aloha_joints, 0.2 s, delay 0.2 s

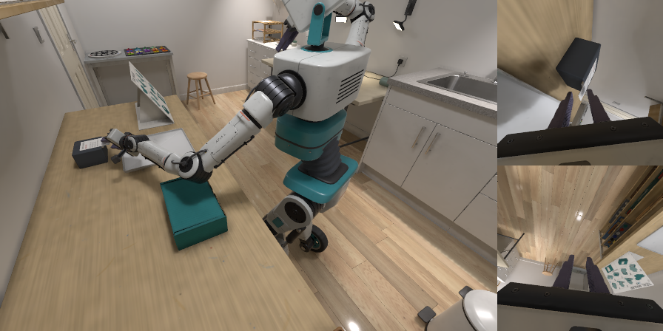R joints 151 61 -99 133 -75 94 -104, 378 -240 1191, 61 -6 -79, 10 99 0, 30. L joints 27 45 -17 67 -152 18 137, 706 540 878, 94 17 -31, 19 50 85, 36. Torso joints 346. Base. Camera -314 736 1404, 54 -58 -61, -73 -68 0
[0.467, 0.786, -0.305, 1.171, -2.645, 0.306, 2.398, 0.28, 2.636, 1.057, -1.729, 2.313, -1.312, 1.641, -1.815, 0.24, 0.346, 0.000, 0.000, 0.000]

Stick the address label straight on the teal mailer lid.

[0.474, 0.788, -0.315, 1.159, -2.635, 0.299, 2.394, 0.00, 2.633, 1.050, -1.731, 2.308, -1.315, 1.639, -1.815, 0.24, 0.346, 0.000, 0.000, 0.000]
